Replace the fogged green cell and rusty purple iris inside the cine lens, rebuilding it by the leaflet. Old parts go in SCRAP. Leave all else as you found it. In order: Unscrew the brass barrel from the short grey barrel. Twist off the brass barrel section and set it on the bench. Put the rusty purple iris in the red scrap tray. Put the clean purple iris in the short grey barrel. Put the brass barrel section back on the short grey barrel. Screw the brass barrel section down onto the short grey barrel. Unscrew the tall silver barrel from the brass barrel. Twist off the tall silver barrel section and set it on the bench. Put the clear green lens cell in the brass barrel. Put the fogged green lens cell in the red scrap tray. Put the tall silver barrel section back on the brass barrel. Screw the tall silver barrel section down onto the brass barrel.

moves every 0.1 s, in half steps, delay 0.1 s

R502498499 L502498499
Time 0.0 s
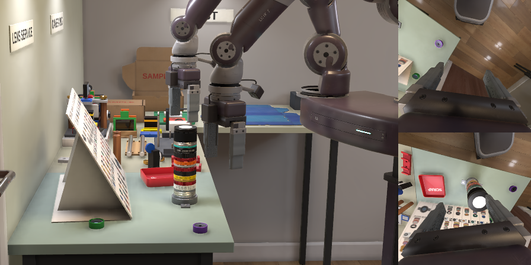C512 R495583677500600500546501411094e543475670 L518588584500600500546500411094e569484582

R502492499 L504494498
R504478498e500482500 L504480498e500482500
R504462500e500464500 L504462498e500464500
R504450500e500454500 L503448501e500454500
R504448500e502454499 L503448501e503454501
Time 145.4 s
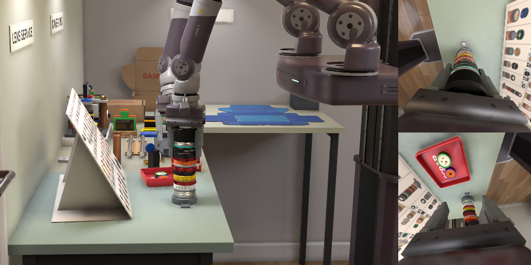C512 R490606708508588452599500516078e511491733 L498606667501600500405501530059e526486657

L500498500502584502500
L500498500502560502500
L500498500502528502500
hold
hold
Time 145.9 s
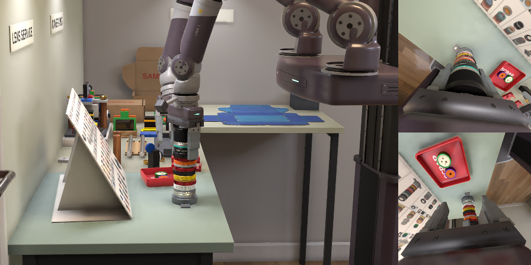C512 R490606708508588452599500516078e511491733 L498606667501600499441501581059e526486657

L500498500502520502500
L500498500502538502500
L500498500502548502500
L500498500502546502500
L500498500502528502500
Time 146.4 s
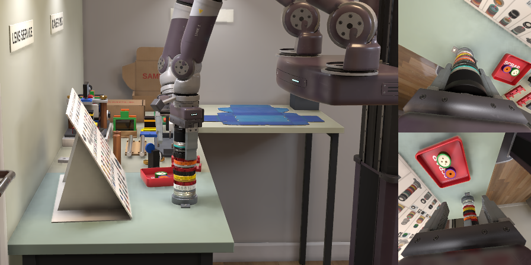C512 R490606708508588452599500516078e511491733 L498606667500600499460501592059e526486657

L500498500502510500500
L500498500502502502490
hold
hold
hold
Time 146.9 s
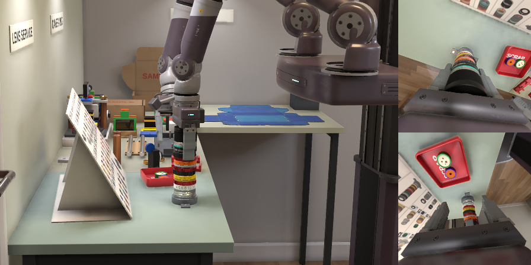C512 R490606708508588452599500516078e511491733 L498606667500600499473501596059e526486657

L500498500502520500504
L500498500502538502500
L500498498502548502500
L500498498502546502500
L500498500502530502500
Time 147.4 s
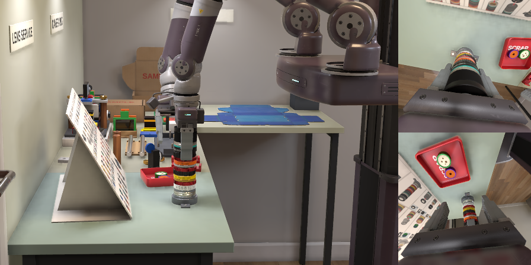C512 R490606708508588452599500516078e511491733 L498606667500600500494500600059e526486657

hold
hold
L500498498502500500511
hold
L504500499500494500500
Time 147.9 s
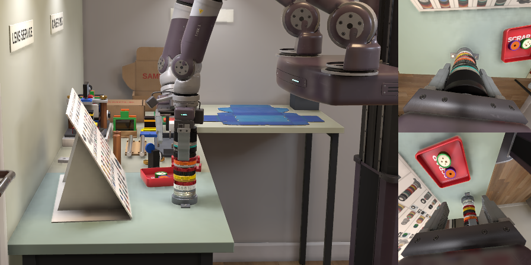C512 R490606708508588452599500516078e511491733 L497606667500600500507500600070e526486657

L504500499500468502500
L504498499502438502500
L502498498502412500500
L502498498502396498500
L502500498500402498500
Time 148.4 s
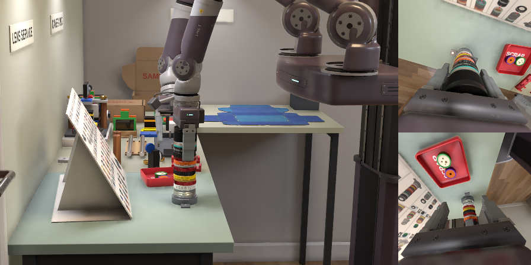C512 R490606708508588452599500516078e511491733 L497606667499600500468500595070e526486657

L502498498500420500500
L502498498500452500500
hold
hold
hold
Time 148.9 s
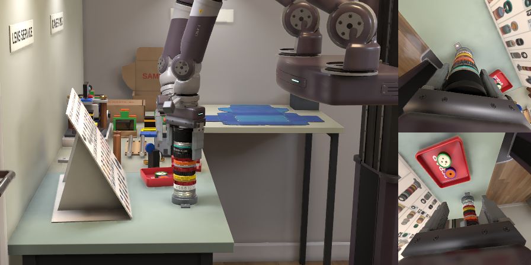C512 R490606708508588452599500516078e511491733 L497606667500600500421500562070e526486657

L502498500500500500460
L502498500500500500460
L502498498500500502460
L502498498500500502490
L502498500500510500490
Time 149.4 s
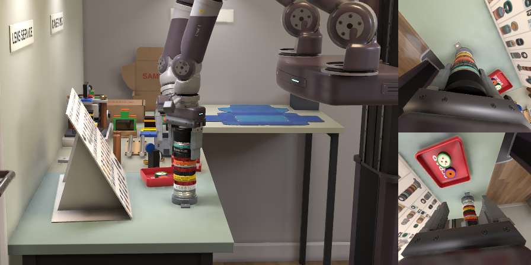C512 R490606708508588452599500516078e511491733 L497606667500600500421500562060e526486657

L502498500500530500490
L502498498500544500500
L502498498500548502500
L502498498500538502500
L500498498500534502500
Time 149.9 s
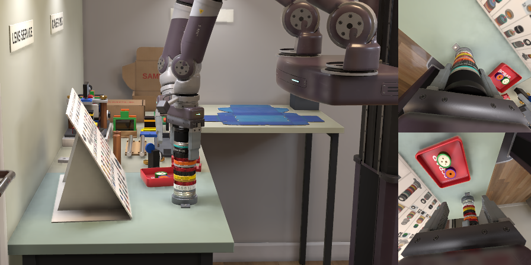C512 R490606708508588452599500516078e511491733 L498606667501600501436500577060e526486657

L500498498
hold
hold
L500498498499524504519
hold
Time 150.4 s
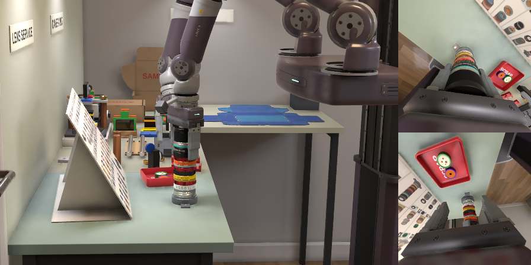C512 R490606708508588452599500516078e511491733 L498606667501600501439500580060e526486657

hold
hold
L502502498
L502508498
L502514498
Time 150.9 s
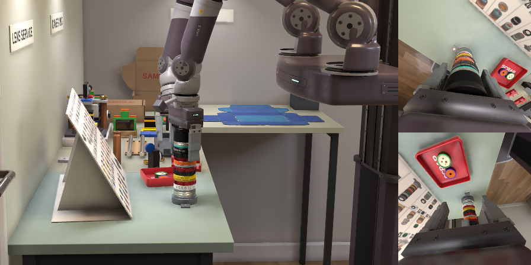C512 R490606708508588452599500516078e511491733 L497607667500600500447499585079e526486657

L502516498
L502518498
L502524498
L502528500
hold
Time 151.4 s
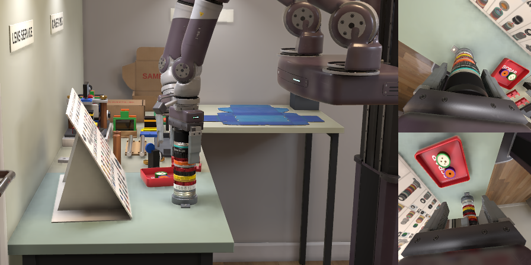C512 R491605708508588452599500516078e511491733 L497608667500600500448500585079e525488657

L502528498
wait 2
L502512498
L502490498
L502452498
L502410500
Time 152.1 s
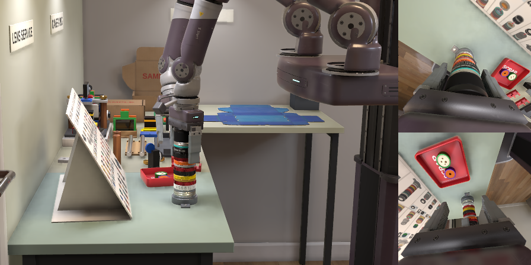C512 R490606708508588452599500516078e511491733 L497608667500600500448500585079e526487657

L506386499
L508388489500496500500
L511416459500484498500
L514448427500472498500
L515474405500464498500
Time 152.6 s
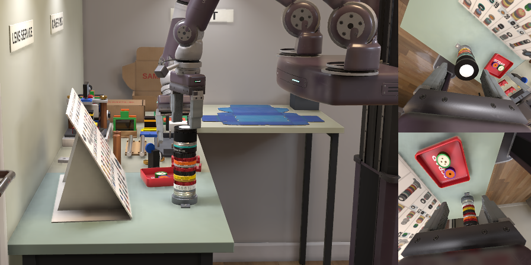C512 R490606708508587452599500516078e511491733 L498584664499600501444499583079e536468652

L519486398498460500500
L521492396498460500500
L520494398498460500500
L520494400500460500500
L519494406498462500500
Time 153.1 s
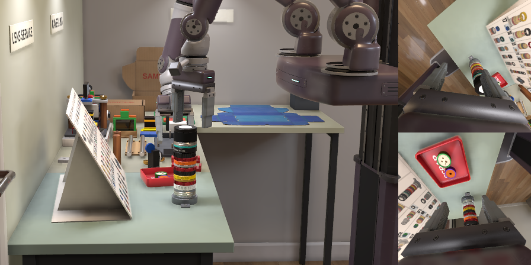C512 R490606708508588452599500516078e511491733 L502580639499600501420499560079e539463637

L516496426498472498500
L510498451498482498500
L506498475498490500500
hold
hold
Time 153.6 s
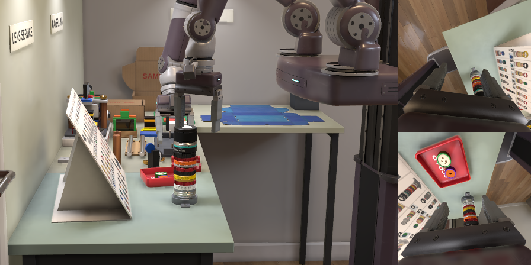C512 R490606708508588452599500516078e511491733 L505579623500600501409500541079e540461627

hold
hold
hold
hold
hold
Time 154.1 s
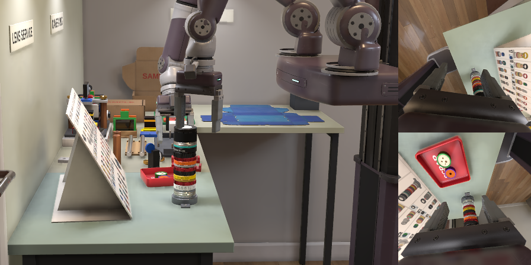C512 R490606708508588452599500516078e511491733 L505579623500600500409500541079e541461627

hold
hold
hold
hold
hold
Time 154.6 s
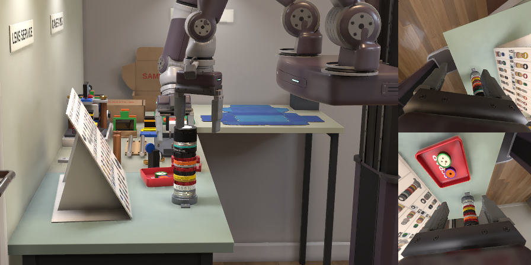C512 R490606708508588452599500516078e511491733 L505579623500600500409500541079e541461627

done
